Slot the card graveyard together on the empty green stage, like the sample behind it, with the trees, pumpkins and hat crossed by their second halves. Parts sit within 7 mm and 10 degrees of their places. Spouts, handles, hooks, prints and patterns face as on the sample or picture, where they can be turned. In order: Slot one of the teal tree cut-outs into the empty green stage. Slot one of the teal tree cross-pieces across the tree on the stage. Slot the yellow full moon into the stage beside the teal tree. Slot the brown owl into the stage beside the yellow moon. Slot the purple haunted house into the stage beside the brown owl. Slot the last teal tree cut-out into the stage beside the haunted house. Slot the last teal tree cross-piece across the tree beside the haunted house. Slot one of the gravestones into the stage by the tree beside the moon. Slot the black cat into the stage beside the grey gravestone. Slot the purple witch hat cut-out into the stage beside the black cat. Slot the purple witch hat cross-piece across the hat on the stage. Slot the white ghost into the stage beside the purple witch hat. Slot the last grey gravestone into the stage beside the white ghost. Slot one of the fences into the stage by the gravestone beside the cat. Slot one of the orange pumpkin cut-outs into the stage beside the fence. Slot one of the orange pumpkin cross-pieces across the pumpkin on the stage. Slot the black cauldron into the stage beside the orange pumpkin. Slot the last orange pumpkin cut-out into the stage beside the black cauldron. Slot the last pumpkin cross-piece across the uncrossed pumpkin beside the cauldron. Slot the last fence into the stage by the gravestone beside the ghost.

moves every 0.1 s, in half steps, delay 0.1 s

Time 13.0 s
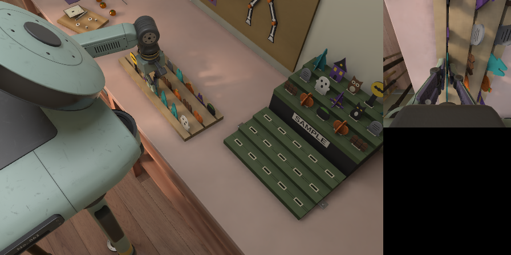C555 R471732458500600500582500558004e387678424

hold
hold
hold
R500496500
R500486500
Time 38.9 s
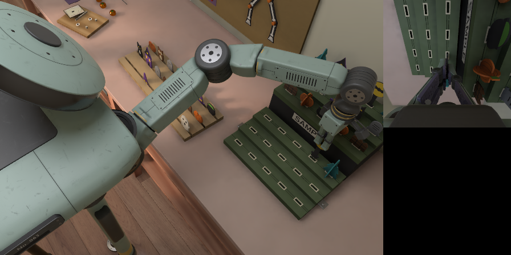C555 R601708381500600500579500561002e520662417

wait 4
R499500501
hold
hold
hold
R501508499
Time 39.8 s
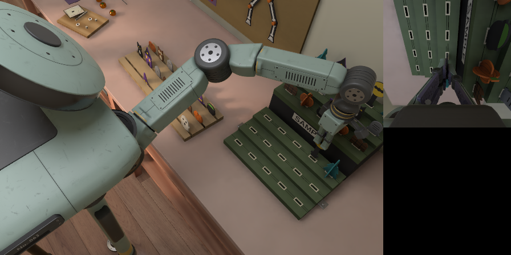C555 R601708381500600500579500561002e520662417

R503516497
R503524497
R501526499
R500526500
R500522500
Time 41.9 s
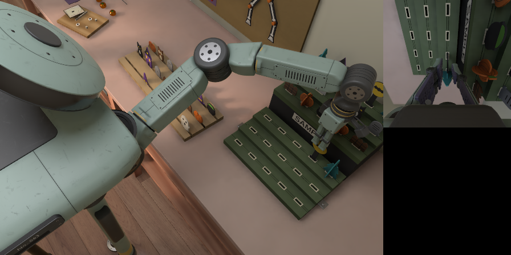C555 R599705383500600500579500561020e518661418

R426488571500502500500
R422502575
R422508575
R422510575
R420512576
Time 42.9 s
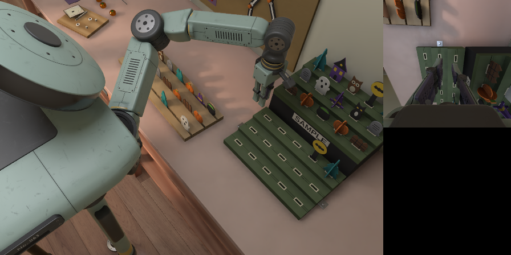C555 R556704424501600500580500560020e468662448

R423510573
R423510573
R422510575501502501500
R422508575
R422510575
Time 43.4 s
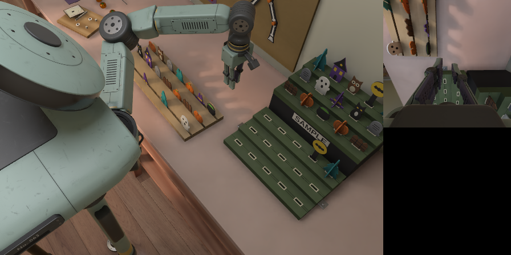C555 R537706443501600500581499559020e449666451

R423510573
R422510572e431510489
R420510576e429488477
R420510576e436486476
R422508575
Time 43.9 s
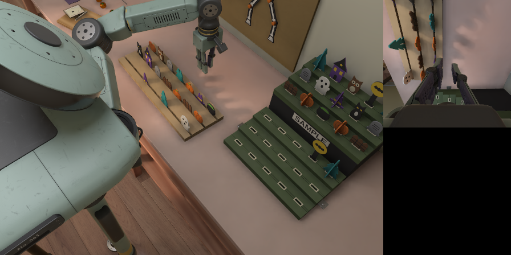C555 R516709463500600500581500559020e429669448

R423510573500502500500
R422510575
R420510576
R422512575501500501500e469486480
R423516573e474480480
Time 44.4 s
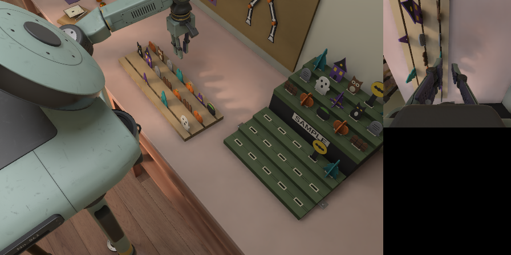C555 R494712483501600499581500558020e416672444

R425520572
R431528567
R452536545501502501500
R475536523
R491524508
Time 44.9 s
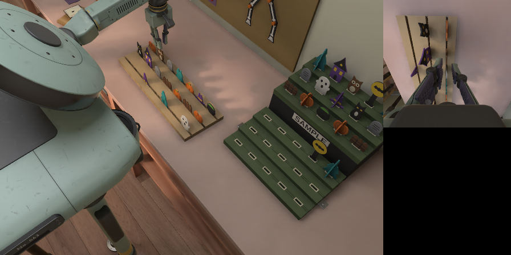C555 R476718501500600499582500558020e410673441

hold
hold
hold
hold
R501522501
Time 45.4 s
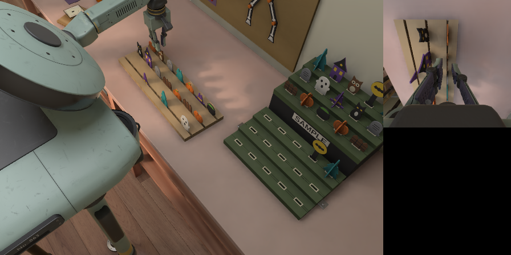C555 R475721502500600500582500557020e409675441

R501544501500500500494
R501550501
R500540500500500500480
R501522499
hold
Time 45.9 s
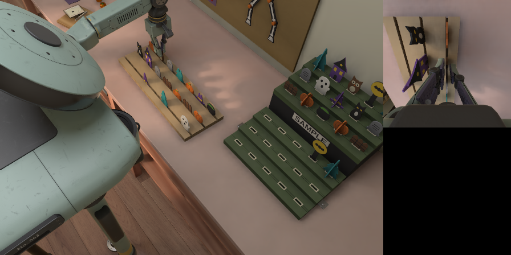C555 R475730502500600500582500557007e408679442

R500500500
hold
hold
R500498500
R500486500
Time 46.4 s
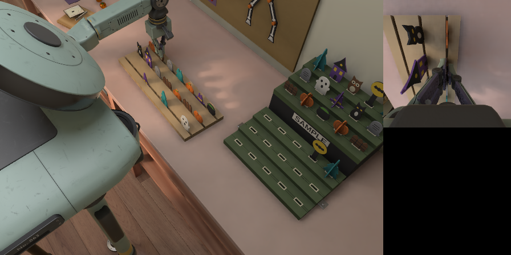C555 R475731502500600500582500557002e408679442

R500472500
R500450500
R504434496
R525428477
R551436455500498500500
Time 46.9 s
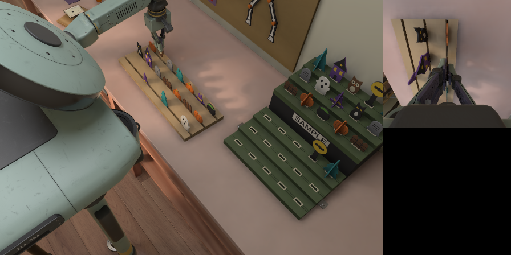C555 R476719501500600500582500557002e410672441

R567454437
R578474428
R582488424
R584496423
R581500425
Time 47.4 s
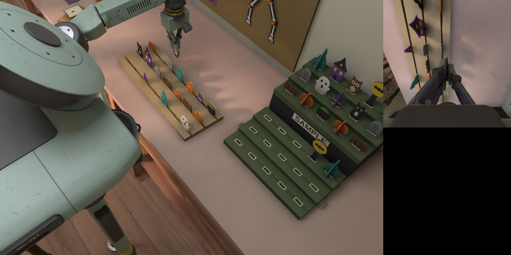C555 R493710485499600501582500558002e416667442

R582500424499498499500
R584500423
R584500423
R582500424
R582500424
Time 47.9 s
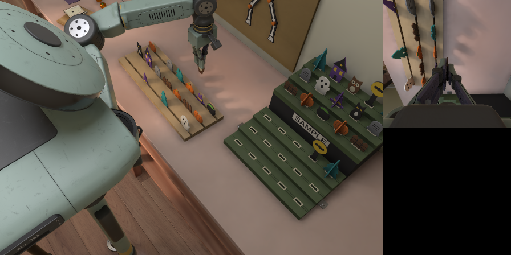C555 R516710464500600501581500559002e429663446

R581500425
R584500423
R581500425499498499500e583508512
R582500424e589512509
R581500425e588502500
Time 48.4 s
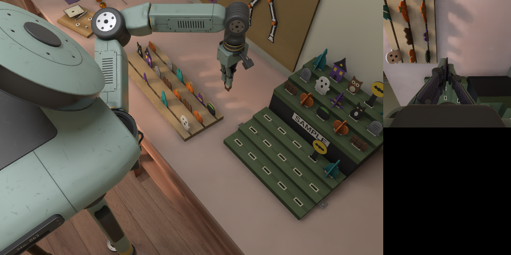C555 R538710443500600500581500559002e449661449

R582500424
R582500424
R584500423
R584500423500498500500
R584498423
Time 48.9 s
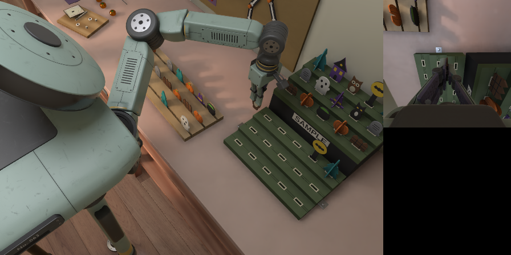C555 R561710423500600500580501559002e474660446

R581502425
R581504425
R581512425
R575520431
R553530451
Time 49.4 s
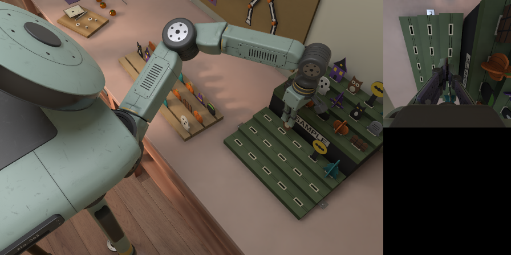C555 R583711402499600500580501560002e500660434

R528534475500498497500
R512522492
hold
hold
R499500501
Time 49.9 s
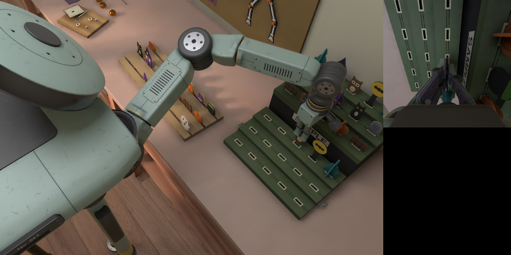C555 R591717394500600500579500561002e508663430

R499502501
R500508503
R500516503
R501524501
R500528500
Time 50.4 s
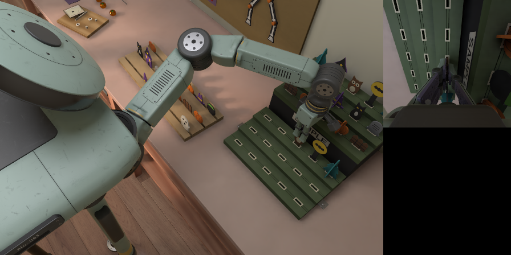C555 R591720395500600500579500561002e508664431

R500526500
R499524501
R499510501
R499506501
R500504500
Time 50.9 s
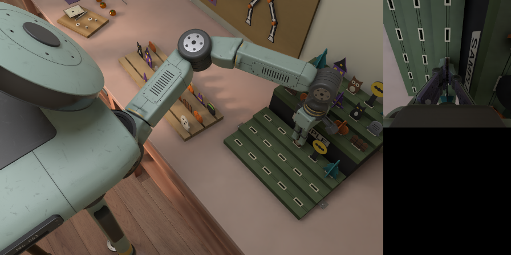C555 R591723395501600500579499561002e508666431

hold
hold
R499502501500500500510
R499500501500500500514
R501498501
hold
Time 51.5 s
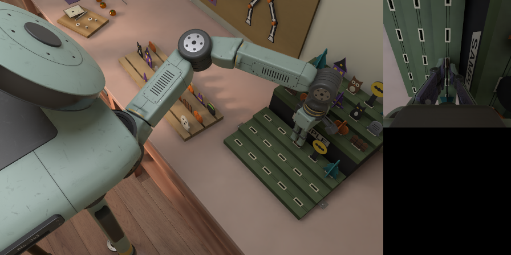C555 R591723395500600500579500561013e508666431

hold
R500496500
R500474500
R497450503
R475438517
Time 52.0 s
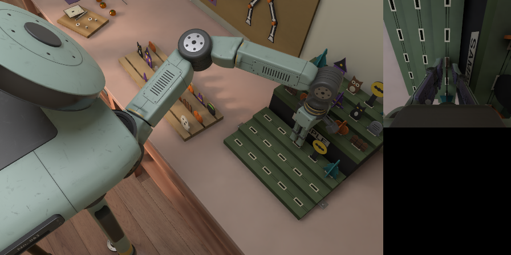C555 R591721395500600500579500561020e508665431

R454438536
R433458551e437490540
R423478561499502501500e428510551
R415490567e418514552
R415494564e412506543
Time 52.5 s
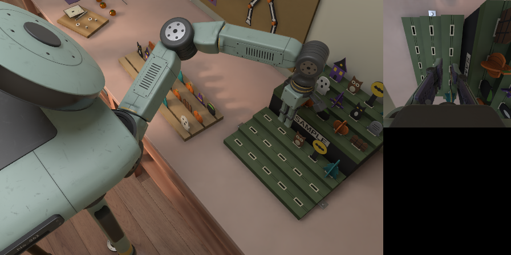C555 R577708405501600500580499560020e494661439

R414498566e410506537
R412500567e409510533
R414500569500502503500
R417498566
R415498564
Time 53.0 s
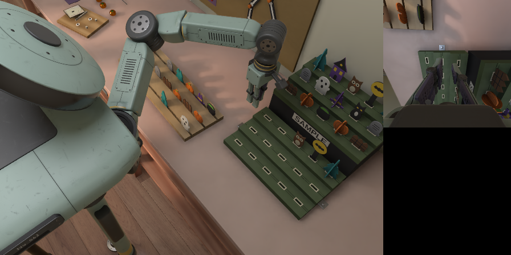C555 R554707423501600500580500560020e469663449

R414498566e404498503
R417498566e407496497
R417498566
R415498567500502500500
R415498564
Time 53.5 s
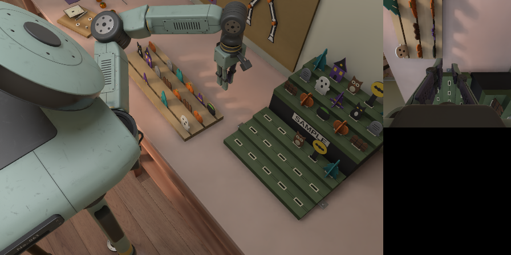C555 R529706443500600500581500559020e438666450

R417498563
R415498567e425504479
R414498569e429500475
R414498566e434488468
R414498566501502501500e438480464
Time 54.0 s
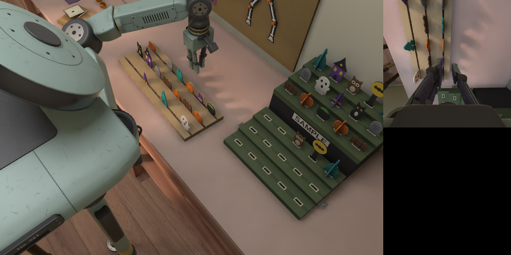C555 R506705461501600500581500559020e418667444

R417498566e447492470
R415498567
R414498566
R417500563
R417502566e470486473
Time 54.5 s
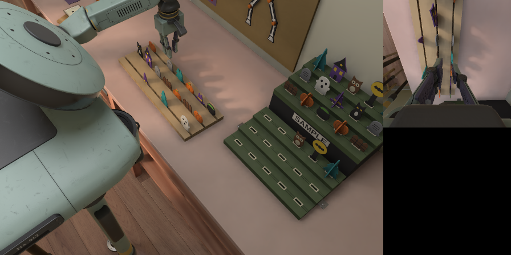C555 R485705477500600500582500558020e407668438

R417510566e475482474
R423518561501502501500
R447530542
R473532521
R491522508
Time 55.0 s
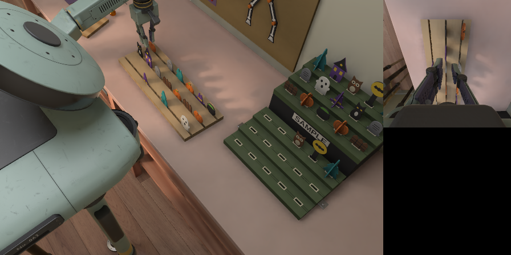C555 R465709493500600500582500557020e400669433

hold
hold
hold
hold
hold
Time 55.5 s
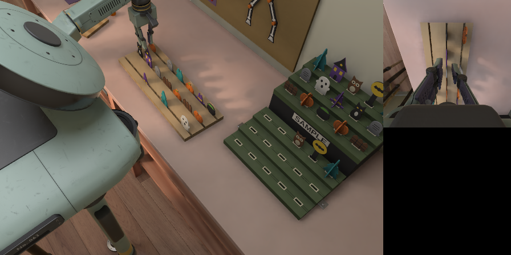C555 R463711494500600500582500557020e400670433

R501498499
hold
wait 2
R497524500
R496548498500500500494
R497552497
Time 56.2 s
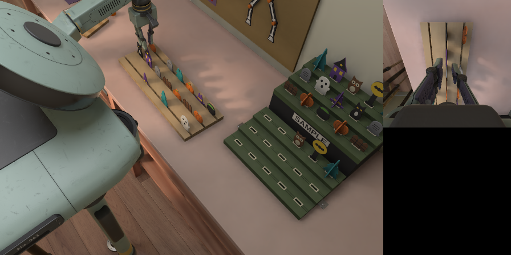C555 R463713494500600500582500557020e399671433

R499542499500500500481
R500524500
R500508500
R500498500
hold
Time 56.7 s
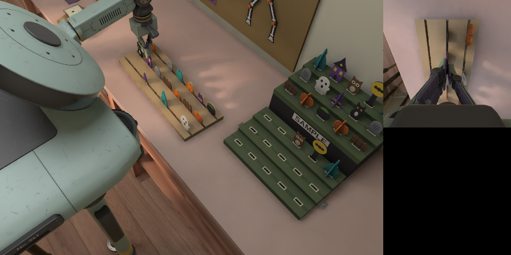C555 R463722494500600500582500557003e397675433

hold
R500498500
R500488500
R500472500
R500450500
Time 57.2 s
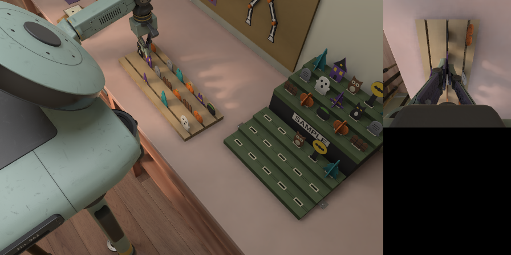C555 R463721494500600500582500557002e398675433

R504434496
R528430480
R553434461
R575452446
R586474437
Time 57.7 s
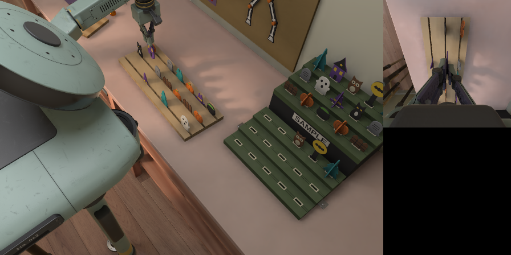C555 R471703488500600501582500557002e403664434

R590490436499498499500
R592496435
R589498434e543478515
R590500433
R592500435
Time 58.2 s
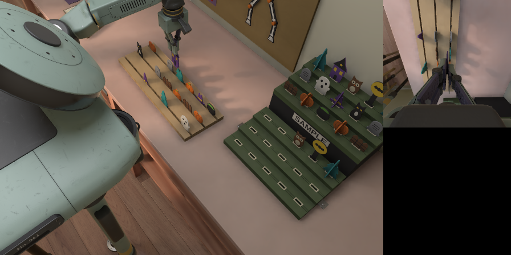C555 R496700470500600500582500558002e415659438

R590500436499498499500
R593500433e569496527
R590500433e576508531
R589500434e578502524
R590500436
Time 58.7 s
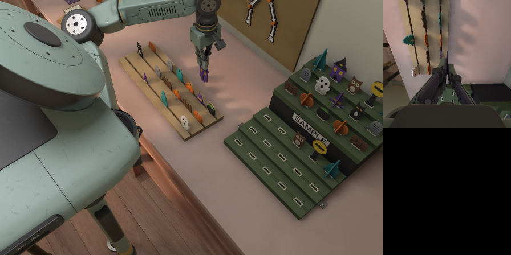C555 R518700454500600500581500559002e430657444

R592500435500498500500e590502517
R592498435e595514517
R589500434
R589500434
R592500432
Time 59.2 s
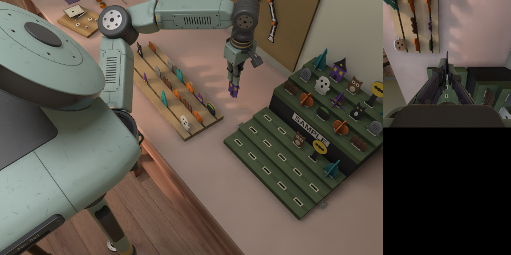C555 R542700436499600500581501559002e455657447

R590500436
R592502435e603518486
R589504437500498497500e600526483
R590512436
R584520438
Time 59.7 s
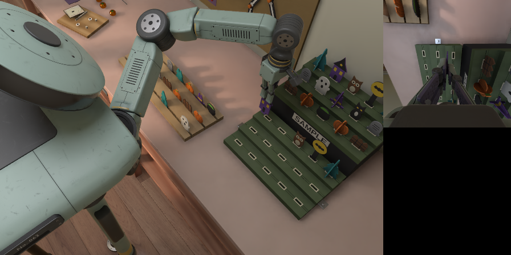C555 R567701418499600500580501560002e483658443

R556528458
R531534478
R512524492
hold
hold
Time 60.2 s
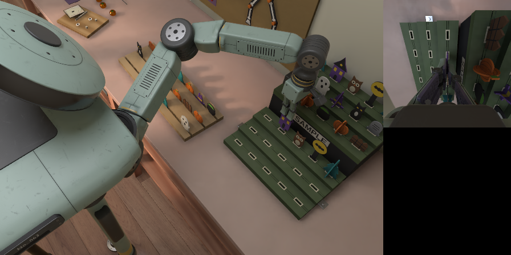C555 R581707408500600500580500560002e497661437

hold
R500500503
hold
hold
R500500503
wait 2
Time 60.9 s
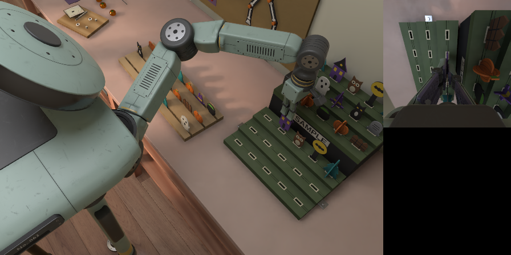C555 R581707408500600500580500560002e496661438

hold
R499508499
R499518499
R500526500
R500528500
R500528500
